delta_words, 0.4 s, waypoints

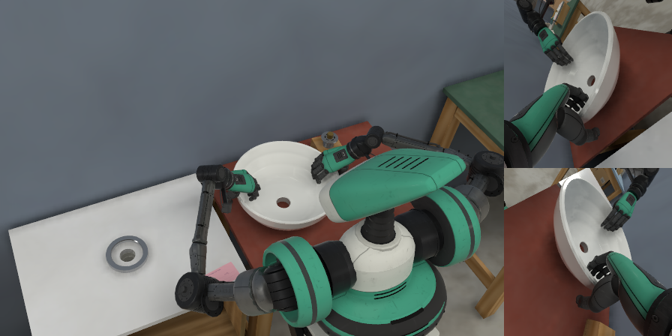R 319 1378 1217, -8 97 24, -95 0 -31, 50, tips 15 14 124, 21 80 125, 4 80 125, -12 80 122, -27 83 109. L 38 1379 1117, -7 96 25, -95 1 -31, 51, tips 15 -14 124, 21 -79 125, 4 -80 125, -12 -79 121, -27 -82 109. Base. Camera 1470, 4 74 67, 100 -5 0

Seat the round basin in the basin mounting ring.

R left 1 near 1 tipaway 0 close 10t500505500i500495500m500495500r500495500l500496500 L up 1 near 1 tipaway 0 close 11t500494500i500505500m500505500r500505500l500506500 B500500500
